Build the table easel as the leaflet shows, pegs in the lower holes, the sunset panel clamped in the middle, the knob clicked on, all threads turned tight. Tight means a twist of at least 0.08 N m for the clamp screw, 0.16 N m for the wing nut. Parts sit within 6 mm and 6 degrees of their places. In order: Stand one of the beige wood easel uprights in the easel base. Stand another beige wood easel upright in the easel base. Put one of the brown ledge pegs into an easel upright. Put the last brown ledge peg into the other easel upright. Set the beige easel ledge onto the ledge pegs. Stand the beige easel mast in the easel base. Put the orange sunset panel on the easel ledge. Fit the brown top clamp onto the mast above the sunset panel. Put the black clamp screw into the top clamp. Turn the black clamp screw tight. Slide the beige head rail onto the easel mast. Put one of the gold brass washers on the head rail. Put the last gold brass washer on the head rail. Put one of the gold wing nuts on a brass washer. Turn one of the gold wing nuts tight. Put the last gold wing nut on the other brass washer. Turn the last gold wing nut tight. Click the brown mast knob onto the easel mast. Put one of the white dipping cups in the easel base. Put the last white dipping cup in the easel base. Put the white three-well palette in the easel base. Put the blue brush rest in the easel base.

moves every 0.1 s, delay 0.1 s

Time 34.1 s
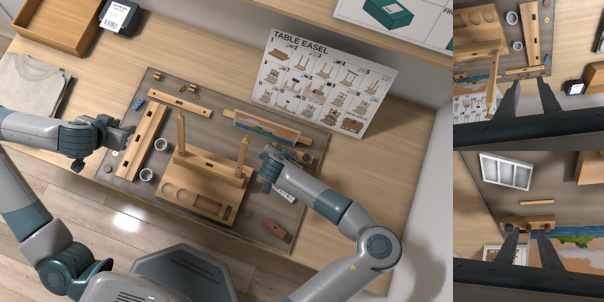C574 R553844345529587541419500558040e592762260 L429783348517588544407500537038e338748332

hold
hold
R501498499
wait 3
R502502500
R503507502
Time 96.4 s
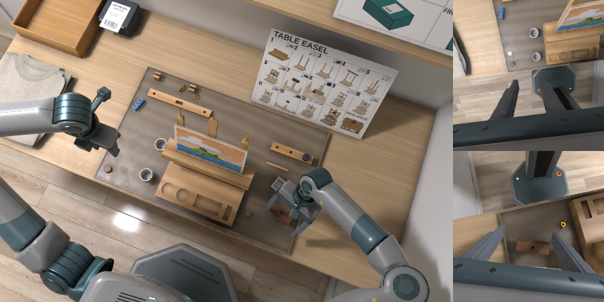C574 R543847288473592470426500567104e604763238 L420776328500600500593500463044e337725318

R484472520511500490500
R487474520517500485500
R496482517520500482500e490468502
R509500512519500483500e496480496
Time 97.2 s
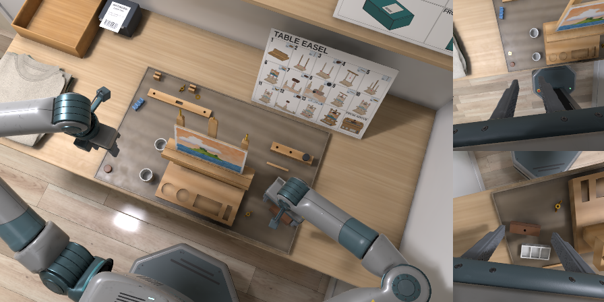C574 R544844296499600499426500567104e601752239 L419776328500600500593500463044e337725318

R505507499
hold
R500500499
hold
hold
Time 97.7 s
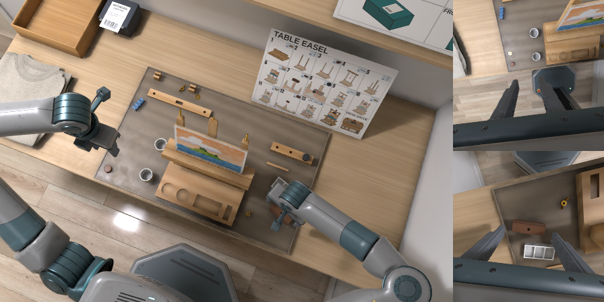C574 R546847296500600500426500567104e602754237 L419776328500600500593500463044e337725318

R500503499
R500508499
R500515499
R500520499
R500522499
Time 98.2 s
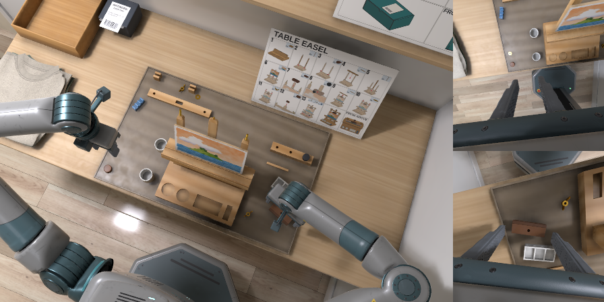C574 R546850297500600500426500567104e602755238 L419776328500600500593500463044e337725318

R500521499
R500516499
R500510499
R500505499
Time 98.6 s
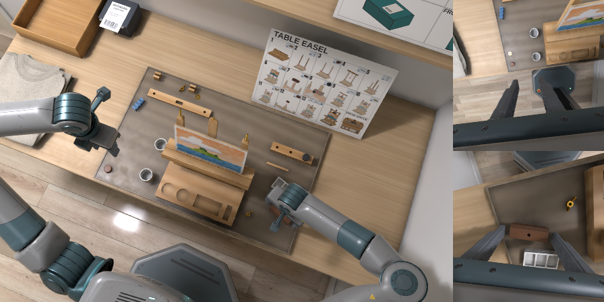C574 R546856296500600500426500567104e603760240 L419776328500600500593500463044e337725318

hold
hold
R500499499500500500460
R500499499500500500460
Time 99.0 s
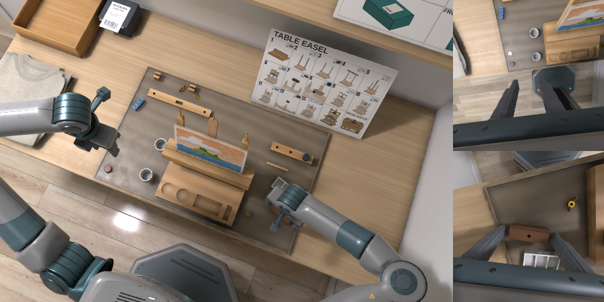C574 R546857296500600500426500567089e603760240 L419776328500600500593500463044e337725318

R500499499500500500460
R500499499500500500490
R499499499500500500490
R499499499500500500490
hold
hold
R500499499
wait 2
R500494499
R499487500501500500500e498491499
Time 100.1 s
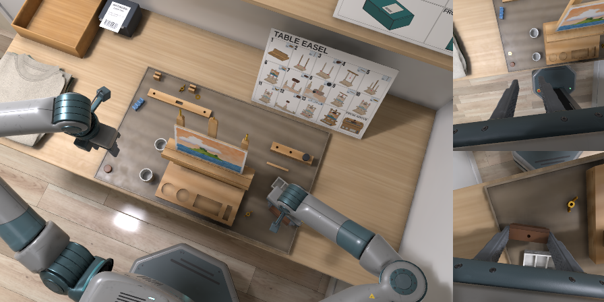C574 R546857296500600500426500567079e603761240 L419776328500600500593500463044e337725318

R494473502503499499500e496481498
R489459505505499498500
R481443509508499497500
R475432513510499496500
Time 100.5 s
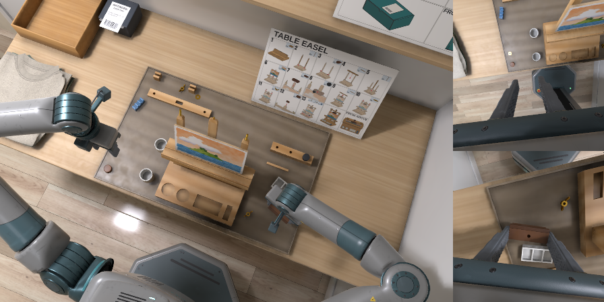C574 R544848298501600504426499567079e602756239 L419776328500600500593500463044e337725318

R470425516512498495500e480453505
R468422519514497494500e475448506
R466421521515497493500e472447507
R466421522516497493500e470448505
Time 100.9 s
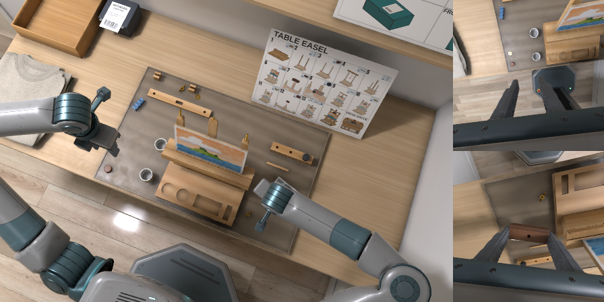C574 R535825303507598517424494565079e597742240 L419776328500600500593500463044e337725318

R465422524517496492500e467449505
R465422526519496492500e464450504
R464422528520496491500e461452504
R464423530521496490500e458453504
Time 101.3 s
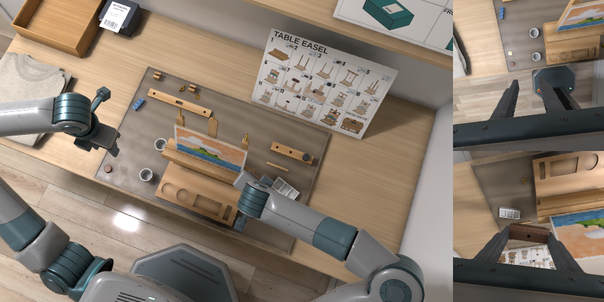C574 R524800311514592536421489560079e586725241 L419776328500600500593500463044e337725318

R463424534523495488500e455455505
R462425537525494486500e451457507
R461428542527493483500e447461511
R460433547530493481500e442465516
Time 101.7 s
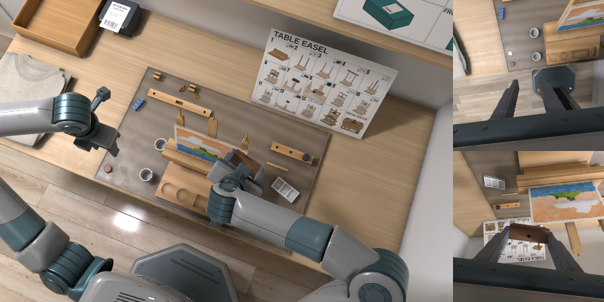C574 R512776323523578558416486552079e572710243 L419776328500600500593500463044e337725318

R459446552532493478500e436472525
R459461554533493476500e432481534
R463482549531493476500e433492542
R469499541527494478500
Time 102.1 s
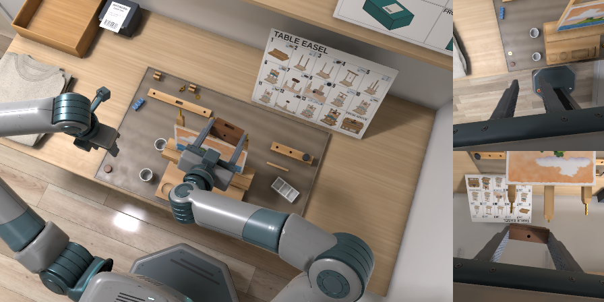C574 R499760339533547581410491542079e552699249 L419776328500600500593500463044e337725318

R478509528519495484500
R487511516512497490500
R494508506506498495500
hold
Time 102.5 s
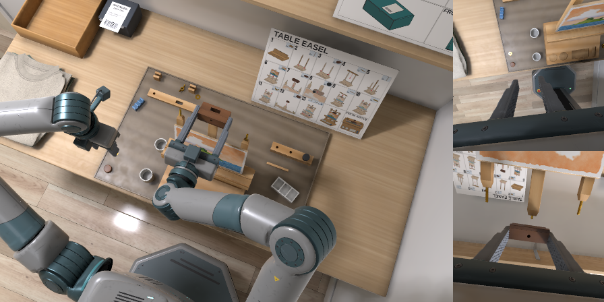C574 R492762349535523591407499537079e536700261 L419776329500600500593500463044e337725318

hold
hold
hold
R501499499
hold
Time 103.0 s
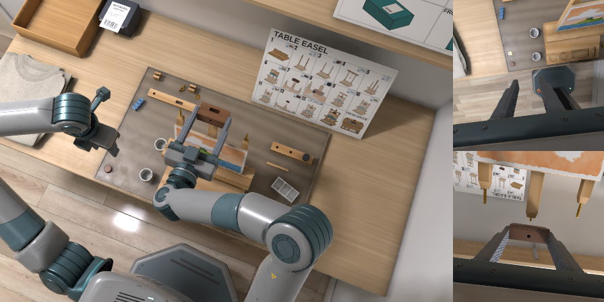C574 R492763349535522591407500536079e534701263 L419776328500600500593500463044e337725318

R502498498
R502498498
hold
hold
R501499499
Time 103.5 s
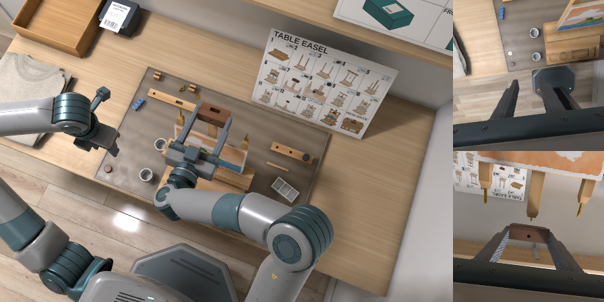C574 R492762349535522591407500536079e535701263 L419776328500600500593500463044e337725318

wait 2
R501501498
R500504497
R500509496
R499513496
R499517495
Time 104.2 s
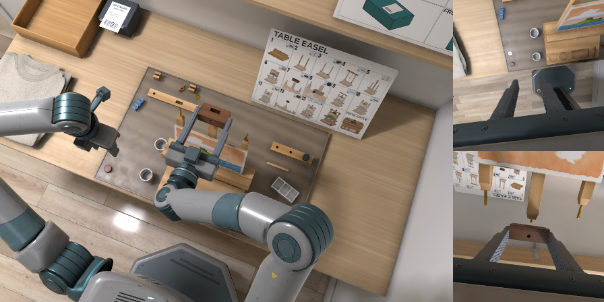C574 R492764349535522591407500536079e535701263 L419776328500600500593500463044e337725318

R498521495
R498525493
R498528493
R498530492
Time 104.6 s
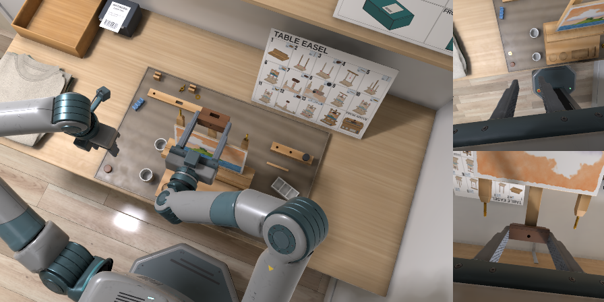C574 R492770348535522591407500536079e533704267 L419776328500600500593500463044e337725318

R498533492
R497533492e486517521
R498530492
R498526493
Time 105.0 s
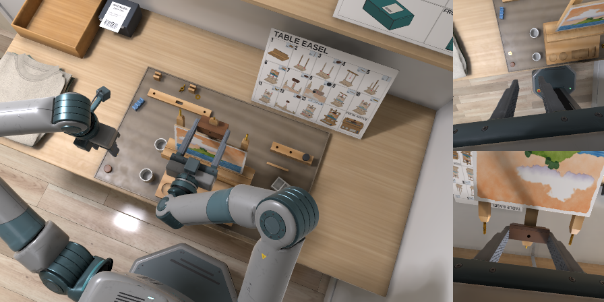C574 R491781346535522591407500536079e529709274 L419776328500600500593500463044e337725318

R499519494
R499513495
R500508496
hold
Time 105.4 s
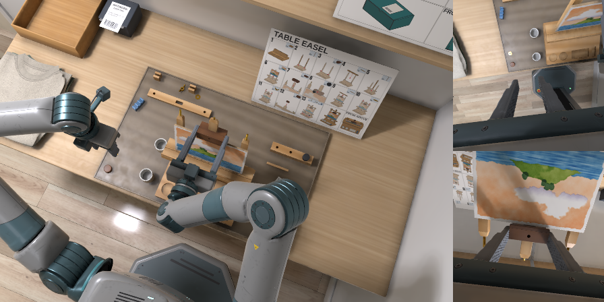C574 R490788344535522591407500536079e526713278 L419776328500600500593500463044e337725318

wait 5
R500499498
hold
hold
R500499499500500500512
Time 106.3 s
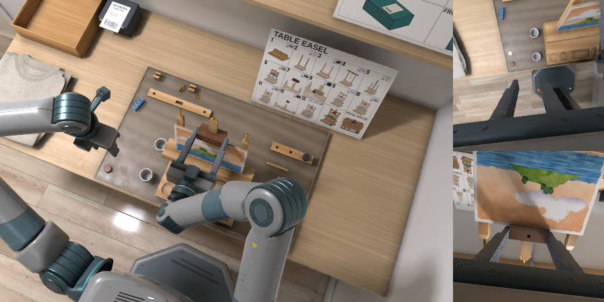C574 R490789344535522591407500536079e525714279 L419776328500600500593500463044e337725318

hold
hold
R500499498
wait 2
R499498494
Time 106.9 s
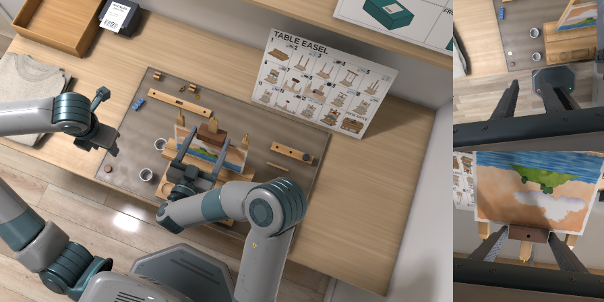C574 R490789344535522591407500536091e525714279 L419776328500600500593500463044e337725318

R498496489
R496492481
R497486475
R504474472499500499500
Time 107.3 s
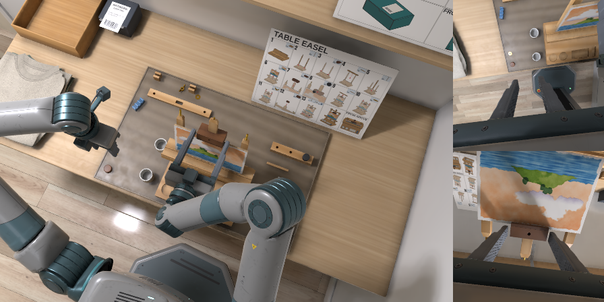C574 R489788341535522591407500536091e525713279 L419776329500600500593500463044e337725318

R514463471497499499500
R528453473492499499500
R540450474487499499500
R552457473480498501500e585475414
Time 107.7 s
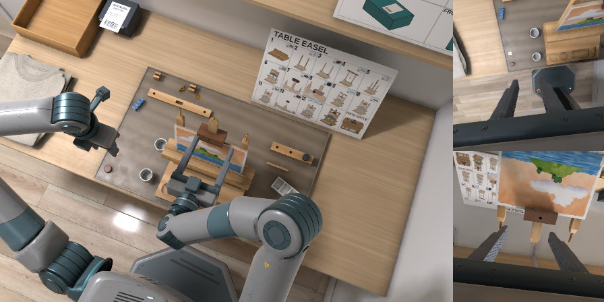C574 R494777332535526590406503535091e531705269 L419776328500600500593500463044e337725318

R559470471473497503460
R563491470466496506460
R563512471462495508462
R560533475460494510500
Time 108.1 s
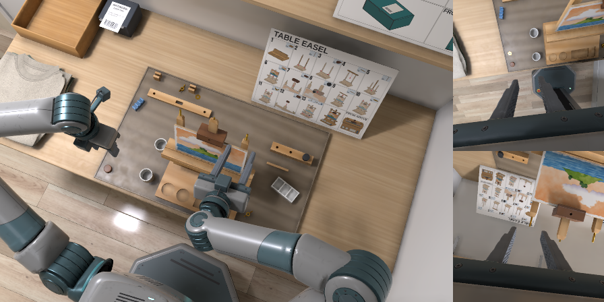C574 R513768324532553579405510531051e559699242 L419776328500600500593500463044e337725318

R557548481460493511500e562546477
R553559488462494511500e550548495
R550564494465495511500e539549508
R547567500469496510500e531549518
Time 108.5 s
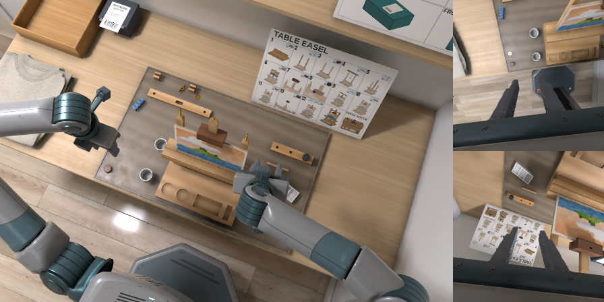C574 R531784319519584550403510520047e581713231 L419776328500600500593500463044e337726318

R545568505472496509500e524548525
R542568511476497508500e518546530
R541567517479497507500e513545533
R539566522483498506500e508545536
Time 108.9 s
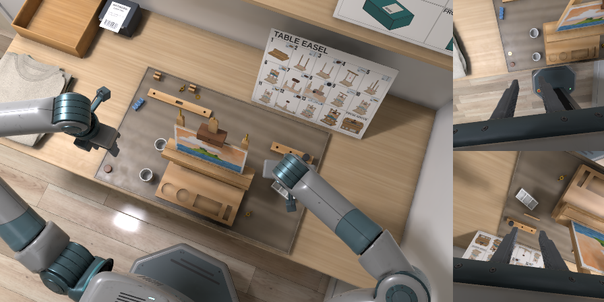C574 R545805321508597522401505513047e590728237 L419776328500600500593500463044e337725318

R539564527486498505500e503545538
R538563532489499504500e499544539
R537560536491499503500
R535556537494499502500
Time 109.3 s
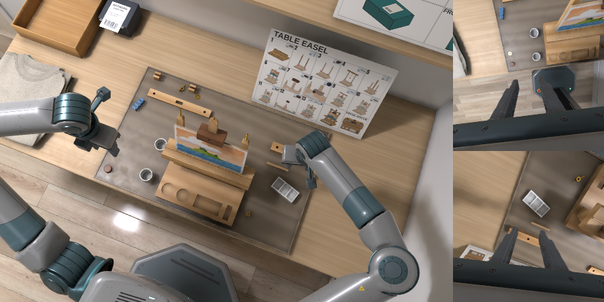C574 R558826330501600505401501510047e592742249 L419776328500600500593500463044e337725318

R532550537496499501500
R525538531
R518526523
R510514514
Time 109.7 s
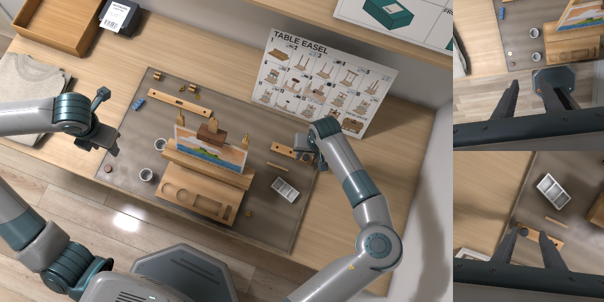C574 R567842341499600499400499509047e590755260 L419776329500600500593500463044e337725318

hold
hold
hold
hold
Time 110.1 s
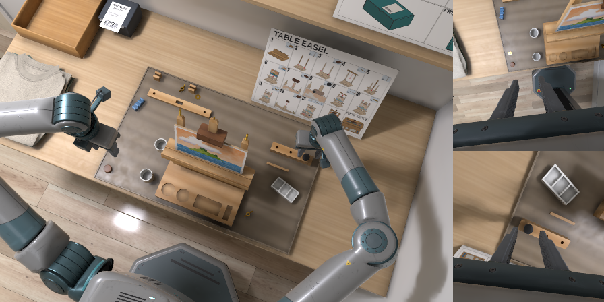C574 R569845344499600500400499509047e589758263 L419776328500600500593500463044e337725318

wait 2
R500502499
R500507499
R500515499
R500520499
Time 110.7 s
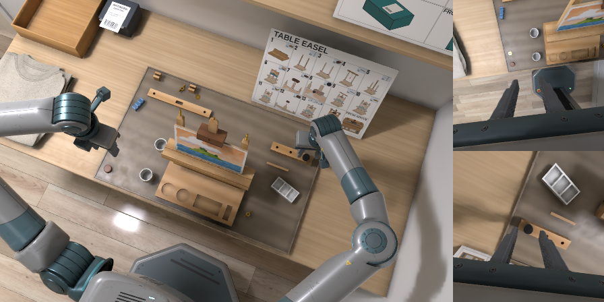C574 R569846344500600500400500509047e589758263 L419776328500600500593500463044e337725318

R500522499e498510506
R500520499
R500515499
R500510499
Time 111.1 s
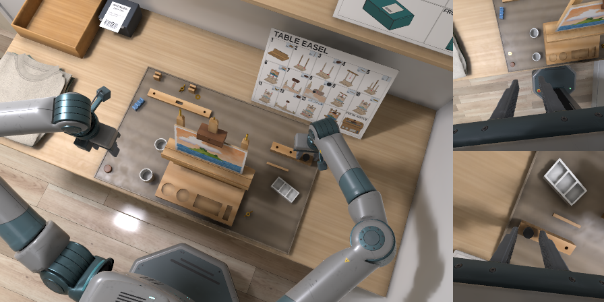C574 R569853344500600500400500509047e589761264 L419776328500600500593500463044e337725318

R500505499
hold
R500500499
R500499499500500500460
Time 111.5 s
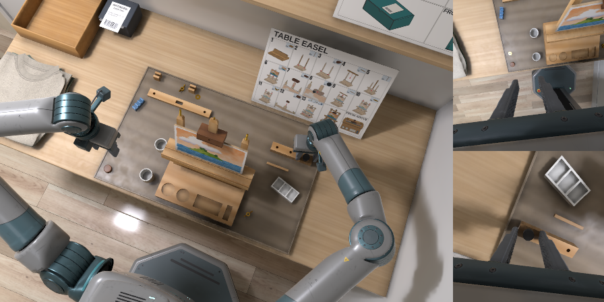C574 R569855344500600500400500509047e589763264 L419776328500600500593500463044e337725318

R500499499500500500460
R500499499500500500460
R500499499500500500490
R500499499500500500490
R500499499500500500490
hold
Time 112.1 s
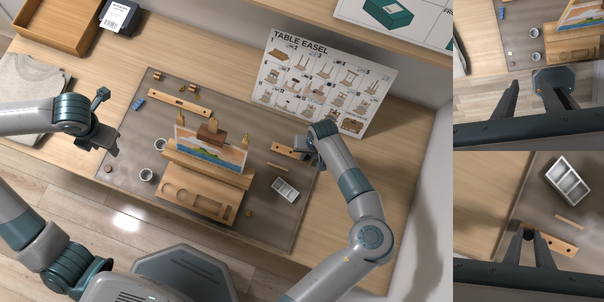C574 R569855344500600500400500509023e589763265 L419776328500600500593500463044e337725318

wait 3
R500496499
R500492499
R500484499
R499477499
R497468499501497499500
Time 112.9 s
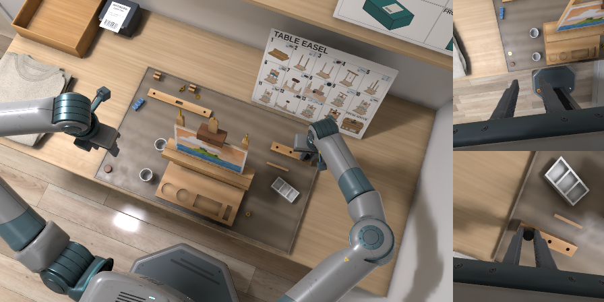C574 R569853344500600500400500509023e589762264 L419776328500600500593500463044e337725318

R492461498503494498500
R484452498507487496500
R474443498511480494500e500465484
R465435498515474491500e499458479
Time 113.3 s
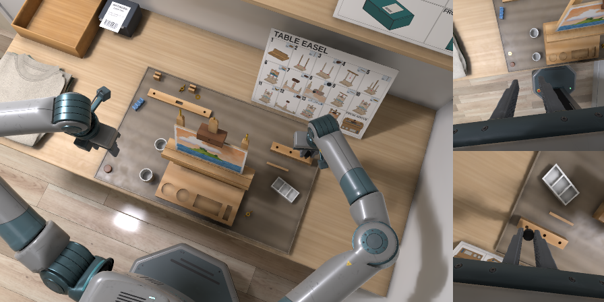C574 R567842344502600503400501504023e589756262 L419776328500600500593500463044e337725318

R459429497517470488500e497454477
R457426495519469485500e495453475
R456424493519470483500
R456423491520472481500
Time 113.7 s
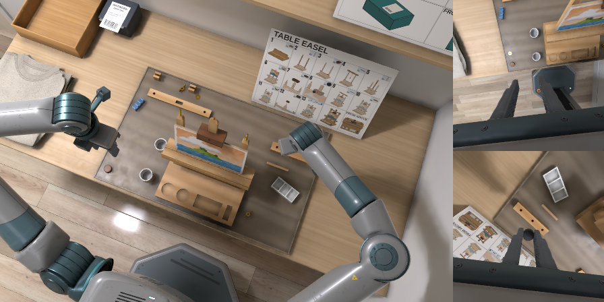C574 R555821344510597523404516475023e588741254 L419776328500600500593500463044e337725318

R456422489520474480500
R457422488521476478500e483454477
R456422486521478477500e478453478
R454424484522480475500e472452480
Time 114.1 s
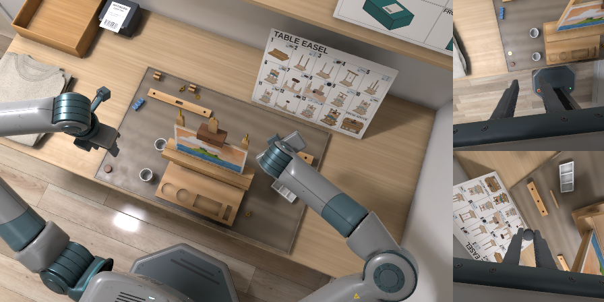C574 R541796341520585548422543455023e585727246 L419776328500600500593500463044e337725318

R451426481523481472500
R447434479523482469500
R442444478522483466500
R437465479520484463500
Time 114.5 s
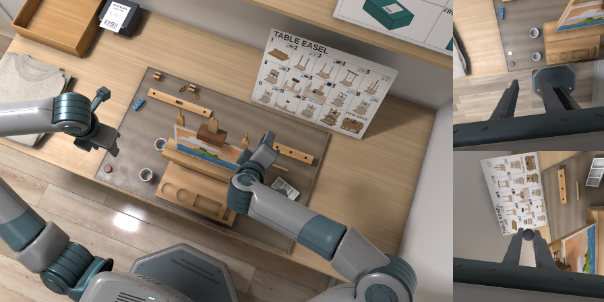C574 R526773336529563572450574456023e575711240 L419776328500600500593500463044e337725318

R433486482516484460500
R434511487510485460500
R437530492505487462500e392485556
R446541496501490467500
